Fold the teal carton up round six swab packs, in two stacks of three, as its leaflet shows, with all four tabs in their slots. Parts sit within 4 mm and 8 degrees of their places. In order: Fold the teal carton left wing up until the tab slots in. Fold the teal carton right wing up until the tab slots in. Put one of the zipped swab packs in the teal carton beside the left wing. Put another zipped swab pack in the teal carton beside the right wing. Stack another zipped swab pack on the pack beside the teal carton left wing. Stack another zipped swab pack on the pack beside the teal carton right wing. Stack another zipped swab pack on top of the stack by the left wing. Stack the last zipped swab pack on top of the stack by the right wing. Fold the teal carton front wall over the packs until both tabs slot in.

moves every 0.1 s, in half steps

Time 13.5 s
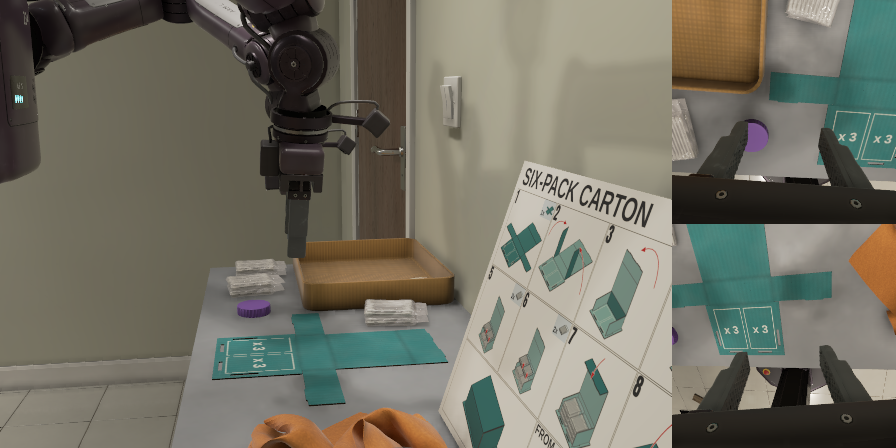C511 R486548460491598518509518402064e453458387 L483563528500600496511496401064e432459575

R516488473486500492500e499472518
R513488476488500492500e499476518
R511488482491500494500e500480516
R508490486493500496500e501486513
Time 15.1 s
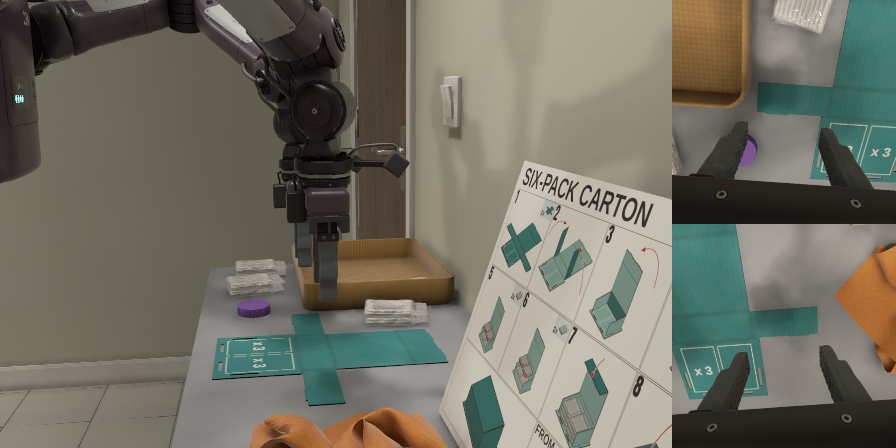C511 R495566460499600503511503401064e460460400 L487572524500600496511496401064e436464570

R504598509 L518574472
R499596502 L509578482
R496586499 L502570494e517558484
R496572501 L500556500e510552494
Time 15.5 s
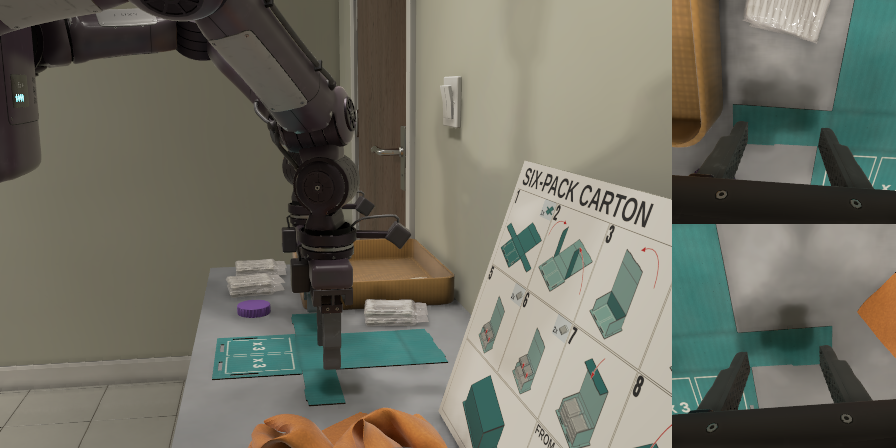C511 R496586461499600503511503401064e465473405 L489588520500600496511496401064e441475564

R498552501 L498540501e506536493
R498534501e505536505 L498526501e504522495
R498520499e502530501 L498516499
R497514497e501520502 L499512498
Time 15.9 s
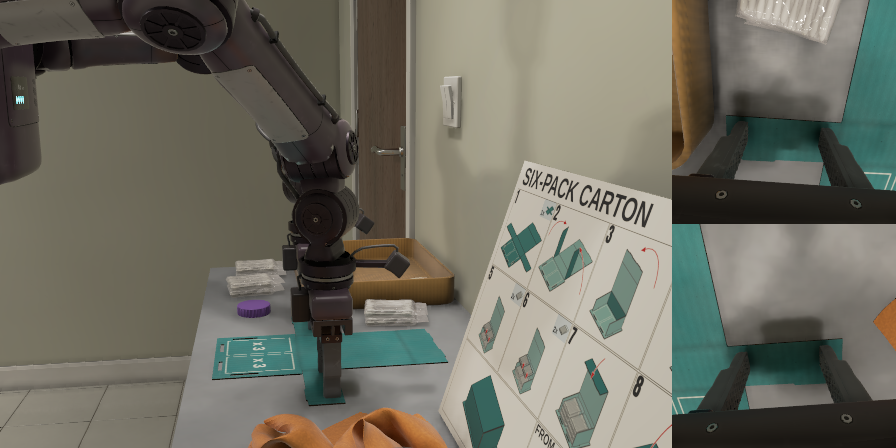C511 R496594461500600503511503401064e465480406 L489594520500600496511496401064e442481564

R495508495e501512496 L495508495
R493506486 L493506486
R492506477 L490506477
R489506470 L488506470
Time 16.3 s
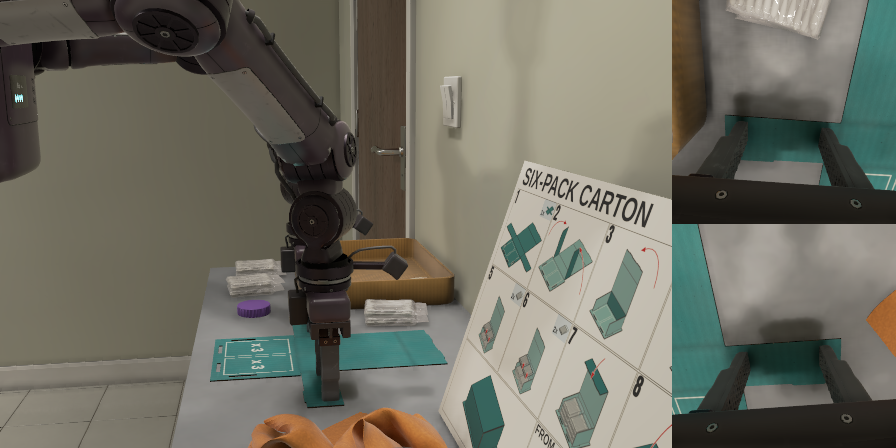C511 R495594459500600503511503401063e465480404 L489594518501600498511497401065e443481562

R489506472 L488506470
R492504477 L488506476
R494498484 L492500485
R497492489 L493494496
